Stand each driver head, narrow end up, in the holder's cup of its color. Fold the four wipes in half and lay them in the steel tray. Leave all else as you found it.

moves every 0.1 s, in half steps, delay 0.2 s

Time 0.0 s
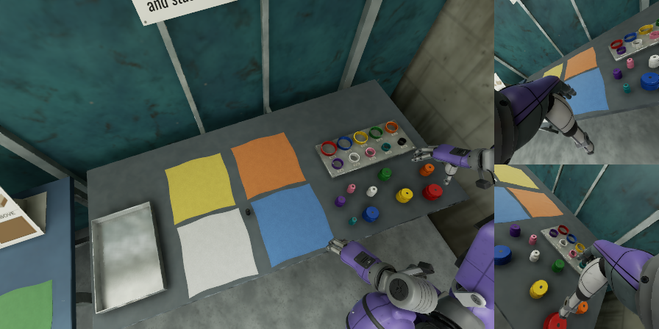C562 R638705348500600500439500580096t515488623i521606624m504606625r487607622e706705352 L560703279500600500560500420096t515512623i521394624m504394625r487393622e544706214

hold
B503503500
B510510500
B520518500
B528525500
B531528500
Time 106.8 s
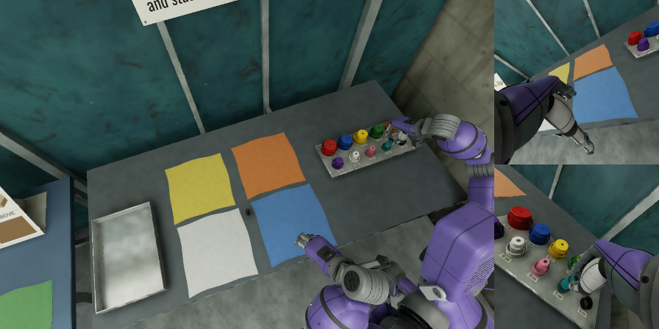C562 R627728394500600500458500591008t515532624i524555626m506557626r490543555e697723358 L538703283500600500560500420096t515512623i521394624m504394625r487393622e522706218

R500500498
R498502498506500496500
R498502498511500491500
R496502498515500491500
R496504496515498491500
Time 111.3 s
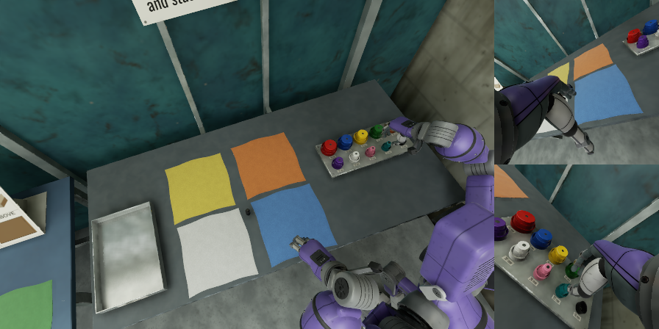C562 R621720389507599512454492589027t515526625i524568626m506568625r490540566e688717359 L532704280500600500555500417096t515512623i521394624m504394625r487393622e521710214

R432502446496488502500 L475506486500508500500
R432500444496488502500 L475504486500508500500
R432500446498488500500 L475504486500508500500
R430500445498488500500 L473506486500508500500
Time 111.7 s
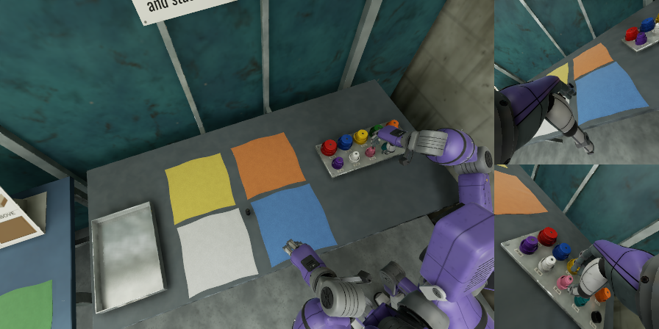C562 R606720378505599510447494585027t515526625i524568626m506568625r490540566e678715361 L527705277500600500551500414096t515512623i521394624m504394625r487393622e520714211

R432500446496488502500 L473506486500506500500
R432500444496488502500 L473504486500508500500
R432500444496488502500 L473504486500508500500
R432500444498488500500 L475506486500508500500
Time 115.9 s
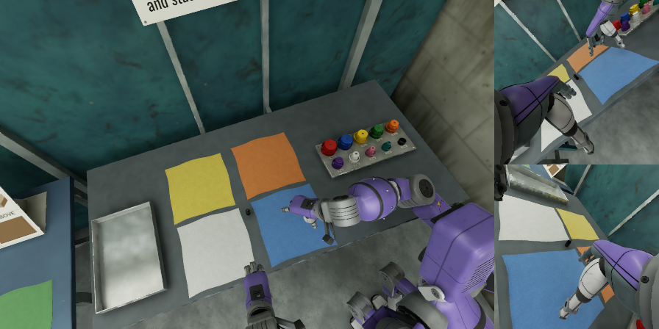C562 R527720315500600500415500552071t515488623i516604624m506544575r490540566e614700327 L495711261500600500520500402096t515512623i521394624m504394625r487393622e518723201

B505523486
B506526484
B507530482
B507533480
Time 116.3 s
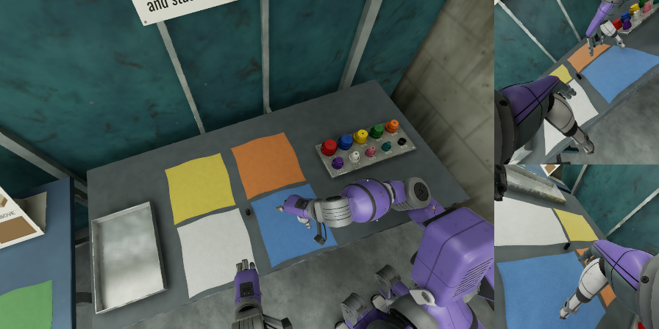C562 R522720316500600500417500555071t515488623i516604624m506544575r490540566e609700325 L487711263500600500516500401096t515512623i521394624m504394625r487393622e508723202

B508534479
B508535478
L500500502 B508537477
B509539476
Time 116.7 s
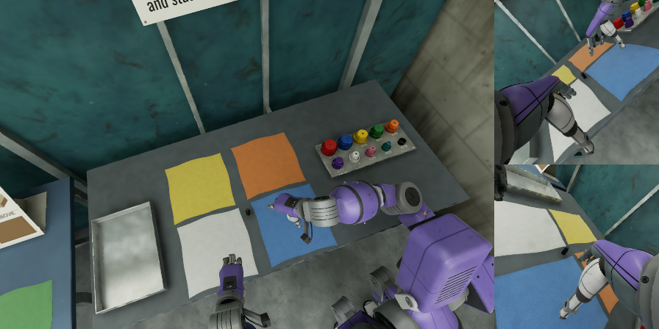C562 R514720318500600500420500560071t515488623i516604624m506544575r490540566e601700321 L476711267500600500510500401096t515512623i521394624m504394625r487393622e494723205

B509540476
B509540476
B509541475
B509539476
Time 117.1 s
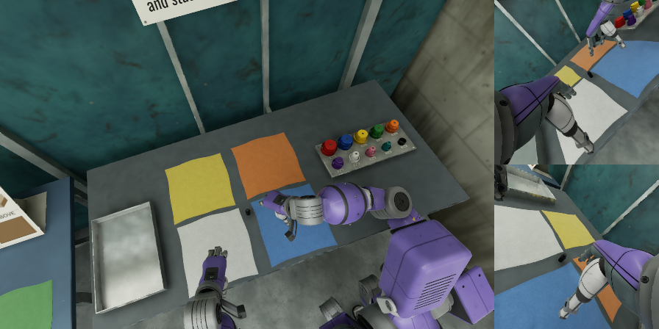C562 R505720321500600500425500566071t515488623i516604624m506544575r490540566e593700318 L464711273500600500503500400096t515512623i521394624m504394625r487393622e477723210

B509538476
B508537477
B508536478
B507533480
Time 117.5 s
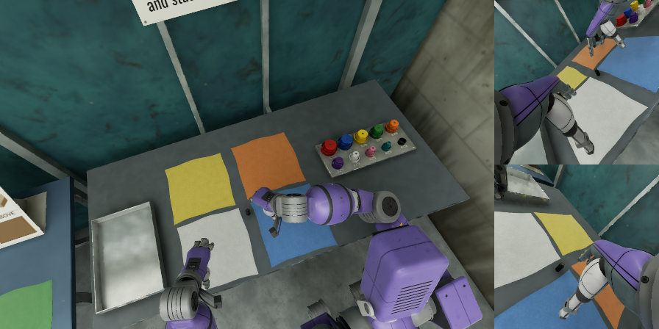C562 R497720324500600500429500571071t515488623i516604624m506544575r490540566e584700315 L452711279500600500496500400096t515512623i521394624m504394625r487393622e461723215

B507531481
B506528483
B506525485
B505521487
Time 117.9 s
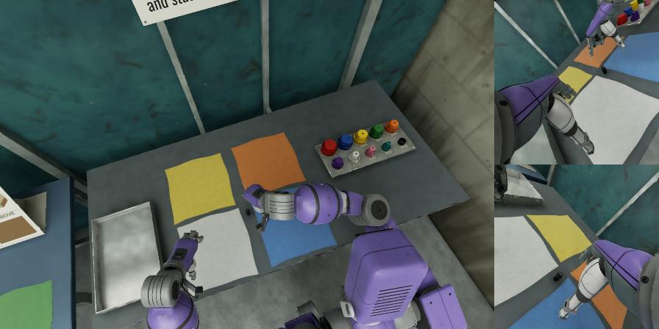C562 R490720327500600500433500575071t515488623i516604624m506544575r490540566e576700313 L443711285500600500490500400096t515512623i521394624m504394625r487393622e448723220

B504518489
B503514491
B502510494
B501506496
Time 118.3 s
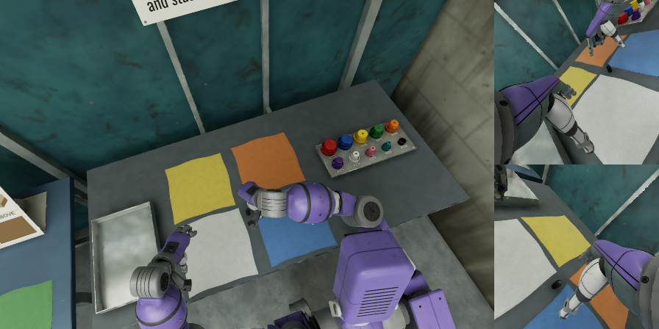C562 R486720329500600500436500577071t515488623i516604624m506544575r490540566e572700312 L438711289500600500487500401096t515512623i521394624m504394625r487393622e441723224

hold
hold
hold
hold
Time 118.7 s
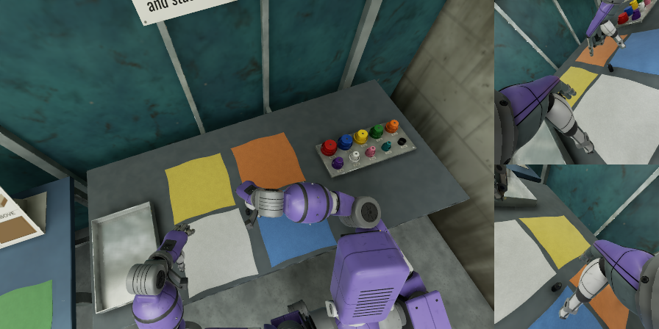C562 R485720330500600500437500577071t515488623i516604624m506544575r490540566e571700312 L437711289500600500486500401096t515512623i521394624m504394625r487393622e439723225

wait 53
R500502500t500510502i499495501
R498504498t500516502i499490501e502494498
R498508498t500516501i499488500e504492498
R496510496t500511500i500492499e504494498
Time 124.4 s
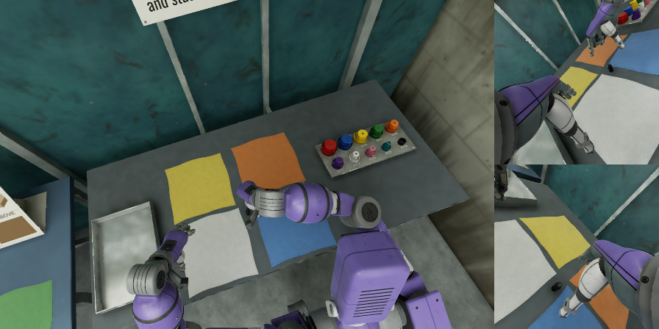C562 R485720330500600500436500577060t515495624i515598626m506544575r490540566e571699312 L437711289500600500486500401096t515512623i521394624m504394625r487393622e439723225

R496514496t500510499i500492499e502494498
R494516496t500512500i500489500e502494498
R496518496500502500500t500513500i500487500e504498500
R496518496t500511500i500487500e502498500
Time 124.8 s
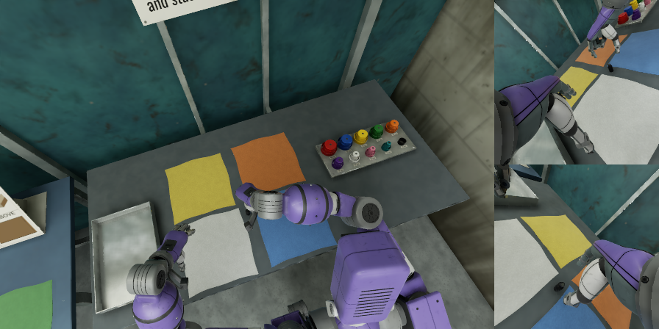C562 R484723329500600500437500577039t515510624i515586625m506544575r490540566e572698312 L437711289500600500486500401096t515512623i521394624m504394625r487393622e439723225

R498518498t500501500i500497500e504500502
R498516498t501505499i501494499m500500498r500500498
R500518498t500501500i500497500m500500499r500499500
R500520500t500503500m500499500r500500501
